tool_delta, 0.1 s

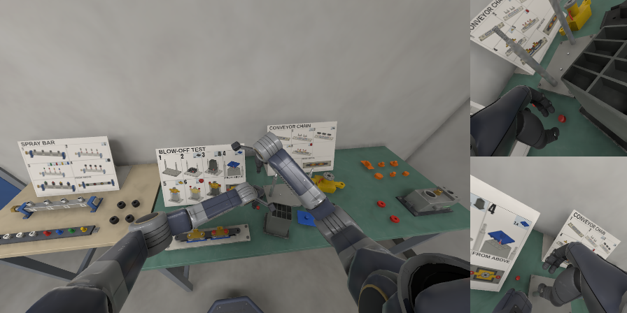R 105 498 474, 0 100 0, 22 0 97, 26, tips 15 26 124, 24 67 126, 6 67 125, -10 41 66, -22 39 59. L 104 686 409, -1 100 -1, -53 -1 -85, 26, tips 15 -26 125, 23 -67 126, 6 -68 125, -10 -40 66, -22 -39 60. Base. Camera 735, 0 68 74, 100 0 0

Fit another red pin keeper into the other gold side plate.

R500500500500500500501t500500500i500500500m500500500r500500500l500500500 L501493501501500501499t500499499i500500500m500500500l500500499 B500500500
